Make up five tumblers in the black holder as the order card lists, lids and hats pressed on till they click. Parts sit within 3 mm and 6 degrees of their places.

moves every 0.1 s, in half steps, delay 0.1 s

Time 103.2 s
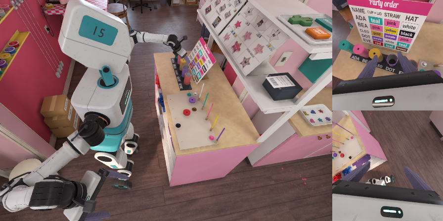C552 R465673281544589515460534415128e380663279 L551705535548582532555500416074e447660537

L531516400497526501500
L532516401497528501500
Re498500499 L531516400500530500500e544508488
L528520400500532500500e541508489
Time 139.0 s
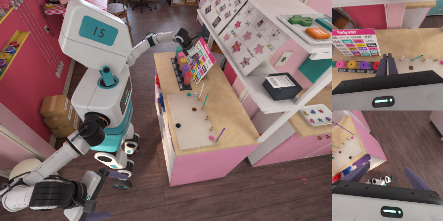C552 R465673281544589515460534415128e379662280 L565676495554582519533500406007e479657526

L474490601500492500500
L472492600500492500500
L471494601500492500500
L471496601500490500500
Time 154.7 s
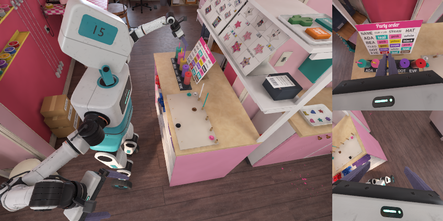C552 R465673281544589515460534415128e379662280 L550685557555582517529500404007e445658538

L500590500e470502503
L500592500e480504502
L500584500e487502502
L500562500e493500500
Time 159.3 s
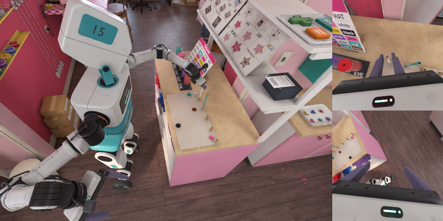C552 R465673281544589515460534415128e379662280 L580714473550582529551500414030e498669509

L500500500500500500470
hold
hold
hold
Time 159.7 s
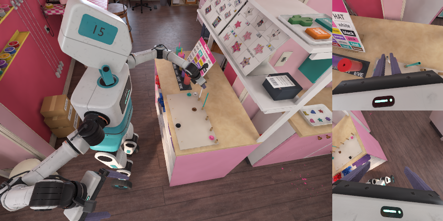C552 R465673281544589515460534415128e379662280 L580713473550582529551500414008e498669509

hold
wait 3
L500488500
L500472500
L501456498
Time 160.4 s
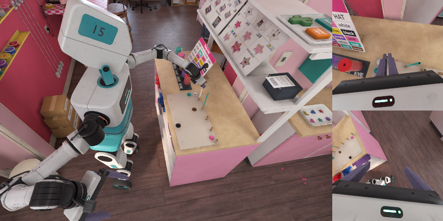C552 R465673281544589515460534415128e379662280 L580713473550582529551500414007e498668509

L499448502
L496448511
L492454525
L483450548
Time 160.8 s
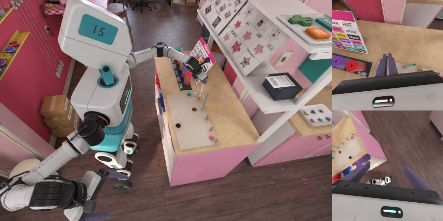C552 R465673281544589515460534415128e379662280 L580702474550582529551500414007e498664509

L476440569
L474436577499502502500
L474438580e455474541
L473440582500502500500e451476541
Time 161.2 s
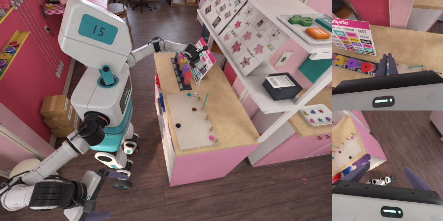C552 R465673281544589515460534415128e379662280 L575689487550582528550500413007e491660517

L474442580
L478450566502506501500
L485460549502508501500
L491478527
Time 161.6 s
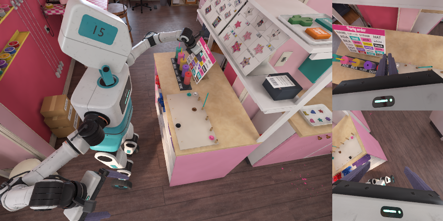C552 R465673281544589515460534415128e379662280 L569677504551582527547500412007e481656525

hold
L500500500500500500500
hold
L499500506
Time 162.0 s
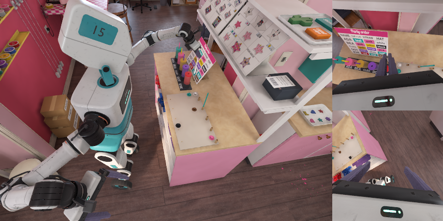C552 R465673281544589515460534415128e379662280 L568674508551582526545500411007e479655526

L485502533
L469506561
L460506576
L461506579
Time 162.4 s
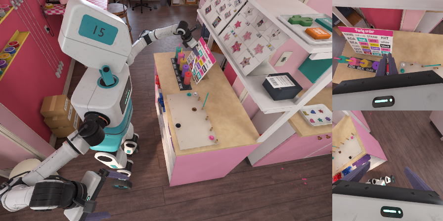C552 R465673281544589515460534415128e379662280 L563675517551582526545500411007e473656529

L466506570
L471506562
L477508547
L484508532
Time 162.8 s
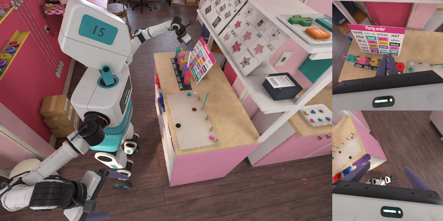C552 R465673281544589515460534415128e379662280 L556676532551582526545500411007e460658535

L489506519
L495508509
L498514503
L500524500
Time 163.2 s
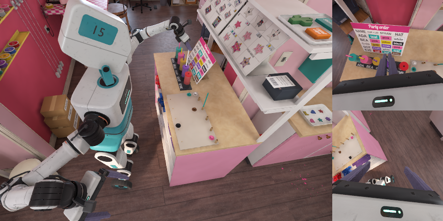C552 R465673281544589515460534415128e379662280 L554678535551582526545500411007e456658536

L500544500
L500566500
L500584500
L498592499
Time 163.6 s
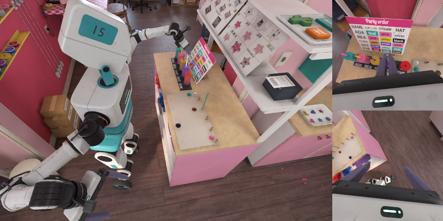C552 R465673281544589515460534415128e379662280 L554690535551582526545500411007e452659537

L498590499
L500584500
L500562500
L500538500
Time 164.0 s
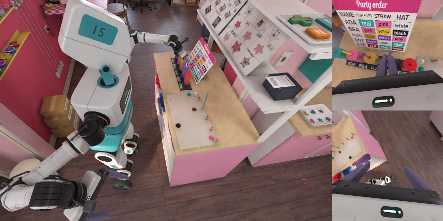C552 R465673281544589515460534415128e379662280 L554709535551582526545500411007e447660537

L498518499
hold
L500502500
hold
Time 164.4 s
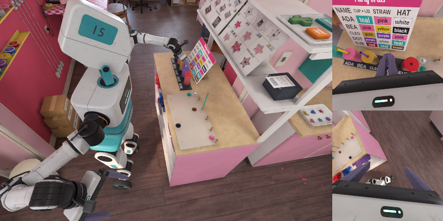C552 R465673281544589515460534415128e379662280 L554712535551582526545500411007e447660537

L500502500500500500523
hold
hold
hold
hold
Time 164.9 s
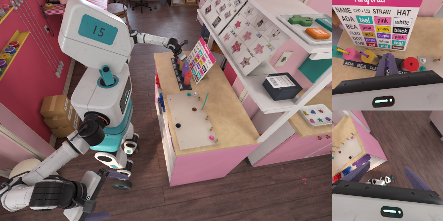C552 R465673281544589515460534415128e379662280 L554712535551582526545500411019e447660537

hold
L498496499
L486482492
L469466482
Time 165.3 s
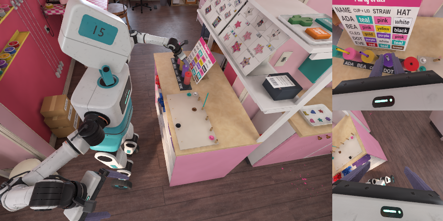C552 R465673281544589515460534415128e379662280 L553712535551582526545500411030e447660537

L451460465500502500500
L443462446500504500500
L469466426499504502500
L502472413499504502500
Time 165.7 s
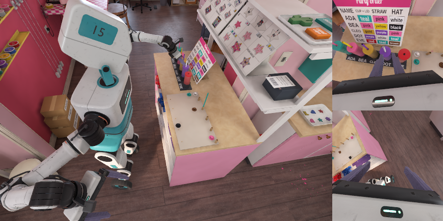C552 R465673281544589515460534415128e379662280 L543703525552581525544500410030e440658538

L533478408499506502500
L552482410e602512483
L559486411500504500500e607506475
L559490411e605504466
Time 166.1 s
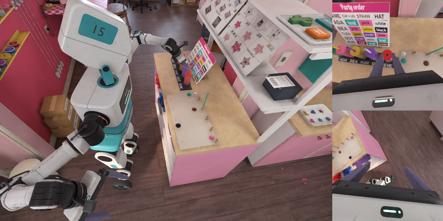C552 R465673281544589515460534415128e379662280 L551698505552582523541500409030e456660536

L559496411500502500500e601504457
L557498410500502500500e597502448
L553500408e591498444
L552502407
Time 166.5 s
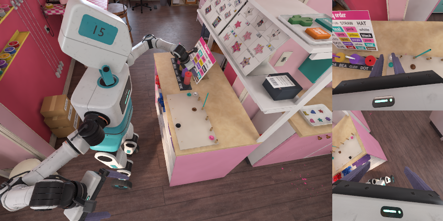C552 R465673281544589515460534415128e379662280 L564697485552582522539500408030e478661526

L552502407
L552504407500502500500
L552502407499504497500
L549502408499504497500
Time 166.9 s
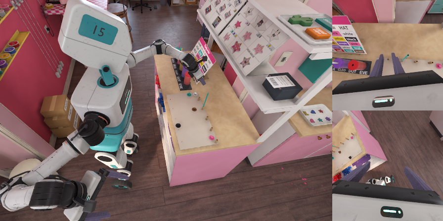C552 R465673281544589515460534415128e379662280 L576698465552582522539500408030e497661511

L543500423
L534498441500504500500
L521498468
hold
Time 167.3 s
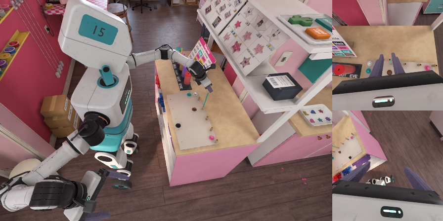C552 R465673281544589515460534415128e379662280 L585698449553582521536501407030e507660496

hold
hold
L500528500
L498554499
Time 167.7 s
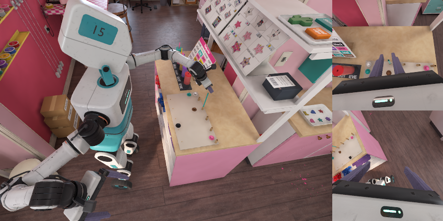C552 R465673281544589515460534415128e379662280 L585698449553582521536500407030e507660495

L500562500
L500554500
L498540499
L500524500
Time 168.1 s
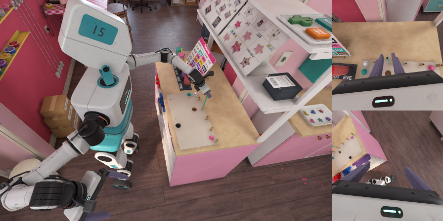C552 R465673281544589515460534415128e379662280 L585711449553582521536500407030e507666496

L500512500
hold
hold
L500500500500500500470
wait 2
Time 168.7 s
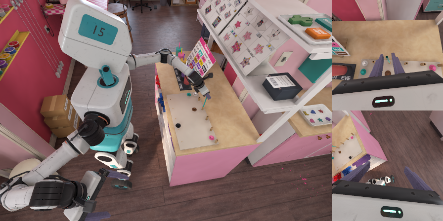C552 R465673281544589515460534415128e379662280 L585714449553582521536500407030e506668496

hold
hold
hold
hold
hold
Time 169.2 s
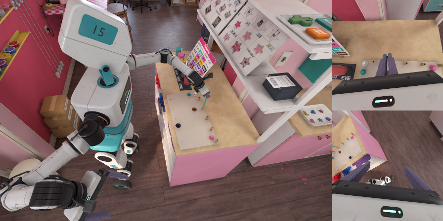C552 R465673281544589515460534415128e379662280 L585714449553582521536500407007e506668496

L500486500
L500472500
L500456500
L499446502
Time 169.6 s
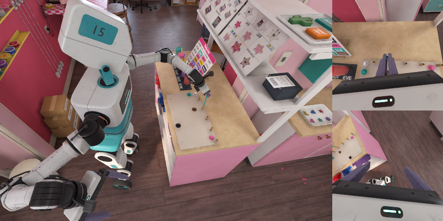C552 R465673281544589515460534415128e379662280 L585709449553582521536500407007e507666496

L494452510
L484462523
L473458542
L461450558
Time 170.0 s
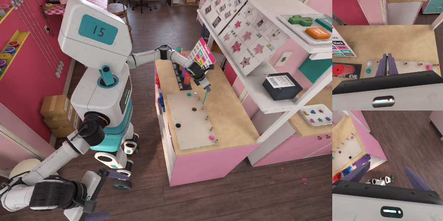C552 R465673281544589515460534415128e379662280 L582699453553582521536500407007e506662498

L456448567500502500500
L454450571e452474562
L454448571e450474559
L453450570e453484549
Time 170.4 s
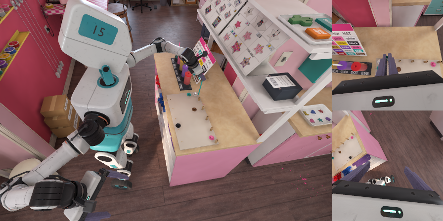C552 R465673281544589515460534415128e379662280 L573687468554581520535500406007e497657511

L453452570499502502500
L455456569499504502500
L461462556502506501500
L469468537502508501500
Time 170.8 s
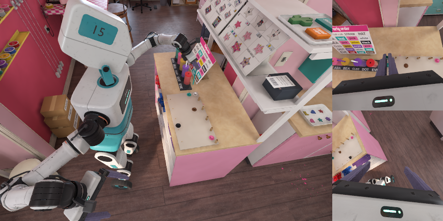C552 R465673281544589515460534415128e379662280 L562677483555582518533499406007e485655522

L483482520
hold
hold
hold
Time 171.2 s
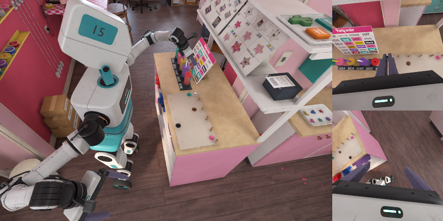C552 R465673281544589515460534415128e379662280 L559674486555582517530500405007e480654525

L498504538
L497506577
L495508592
L497510589
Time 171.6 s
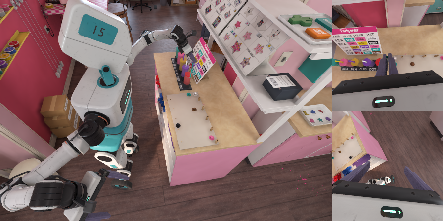C552 R465673281544589515460534415128e379662280 L558675497555582517530500405007e474655529

L498508571
L499508550
L499510530
L500510516
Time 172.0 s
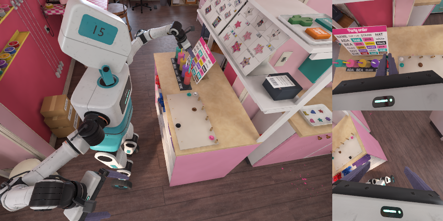C552 R465673281544589515460534415128e379662280 L558677511555582517530500405007e465657533

L500514507
L499524502
L498544499
L500566500
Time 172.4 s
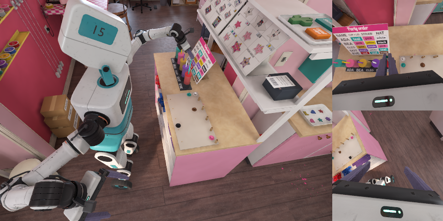C552 R465673281544589515460534415128e379662280 L558681513555582517530500405007e462658534

L500584500
L500592500
L500590500
L500584500
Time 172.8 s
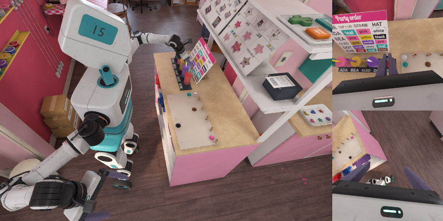C552 R465673281544589515460534415128e379662280 L558700513555582518530500405007e457660536

L498562499
L498538499
L500518500
hold
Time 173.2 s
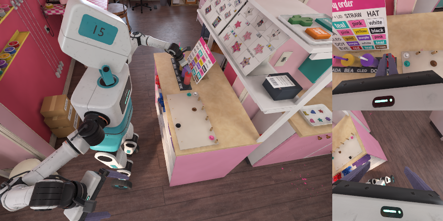C552 R465673281544589515460534415128e379662280 L558712512555582517530500405007e455662536

hold
L499502502500500500523
hold
hold
hold
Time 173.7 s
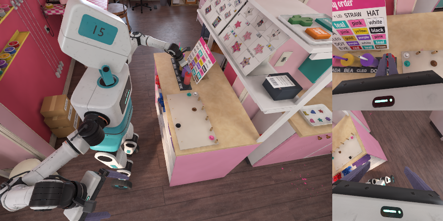C552 R465673281544589515460534415128e379662280 L558712513555582517530500405007e454662536

hold
hold
L501496498
L500482500
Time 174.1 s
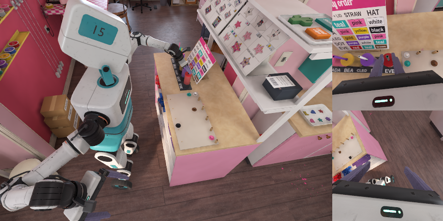C552 R465673281544589515460534415128e379662280 L558712513555582517530500405030e454662536

L502470501500498500500
L511464504500496500500
L528462507500494500514
L549470508500492500500e551498488
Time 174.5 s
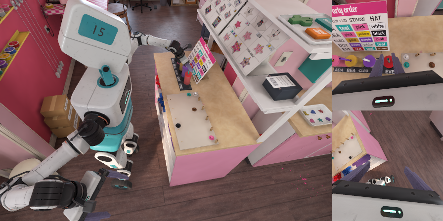C552 R465673281544589515460534415128e379662280 L559706513555582518532500405030e456662536

L561480503500488500500
L549502484500484500500
L533528464500484500500
L530548448501484498500
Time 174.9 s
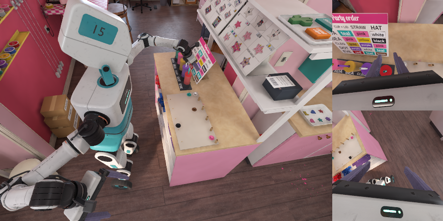C552 R465673281544589515460534415128e379662280 L570704512552582523541499409044e469662532

L531560439501482498500
L526570439500482500500
L519576444500484500500
L506580450501486498500e537526468
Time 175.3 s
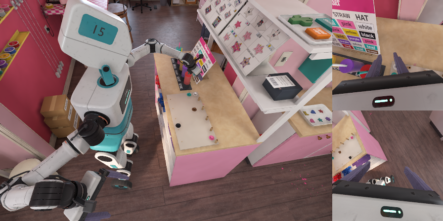C552 R465673281544589515460534415128e379662280 L577718499548582530553500415044e482667524

L494582455501488498500
L488568465500492500500
L486554476500494500500
L492530486
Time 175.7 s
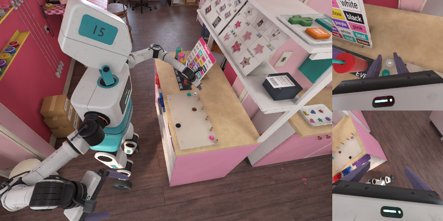C552 R465673281544589515460534415128e379662280 L576734490546582535560500420044e489673517

hold
L500500500
hold
L500502500
L500518500
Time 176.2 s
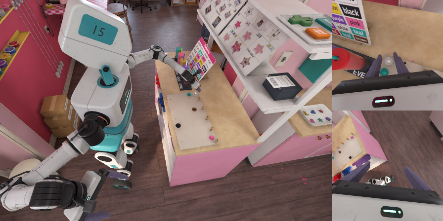C552 R465673281544589515460534415128e379662280 L575737489546582535560500420044e489675517

L499536502
L499542502
L500540500
L499528497
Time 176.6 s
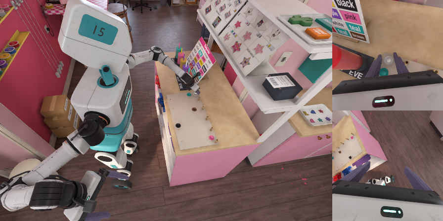C552 R465673281544589515460534415128e379662280 L575744489546582535561500420044e489677516

L498518499
hold
hold
L502500501500500500469
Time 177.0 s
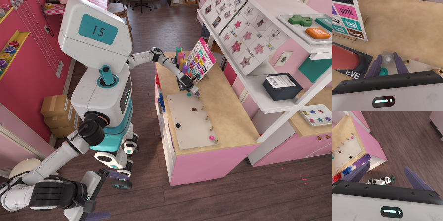C552 R465673281544589515460534415128e379662280 L575748489546582535560500420044e489679515

hold
hold
hold
hold
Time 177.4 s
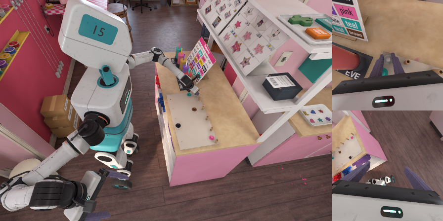C552 R465673281544589515460534415128e379662280 L575748489546582535561500420019e489679515

L498500499500500500497
L500496500
L500476507
L503454518500498500500
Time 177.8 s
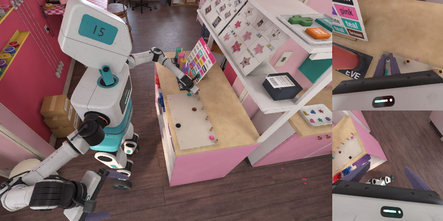C552 R465673281544589515460534415128e379662280 L575747489546582535560500420015e489679515

L505436535499496502500
L508426551499496502500
L508424565500494500500
L507430571500492500500e480464523
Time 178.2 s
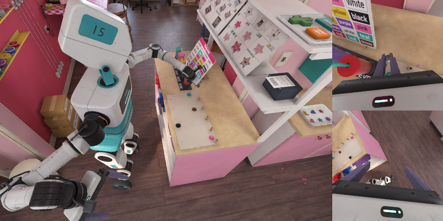C552 R465673281544589515460534415128e379662280 L576732498545582536563500422015e487674519

L504438581500488500500
L501446586500486500500
L493454591500488500500
L486458591503488499500
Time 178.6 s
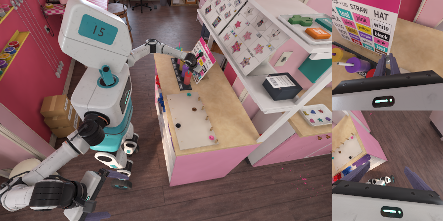C552 R465673281544589515460534415128e379662280 L576719516541582539569500428015e482667524

L480458590503488499500
L474456589500488500500
L468456588500490500500
L464456586500490500500
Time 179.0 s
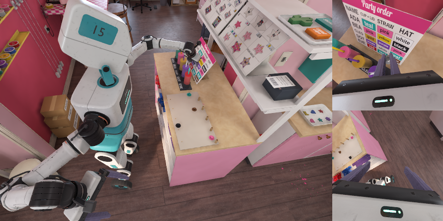C552 R465673281544589515460534415128e379662280 L571709537538582543575500434015e475664528

L462460585500492500500
L461460586500492500500
L460466585
L457470586502496501500
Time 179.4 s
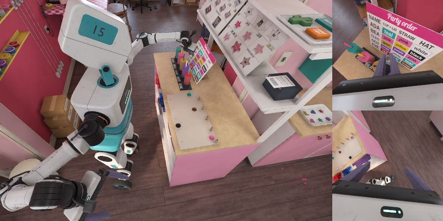C552 R465673281544589515460534415128e379662280 L562700556535582545579500439015e466662533

L454474587503496499500
L454478587501496498500
L453484588
L454490587
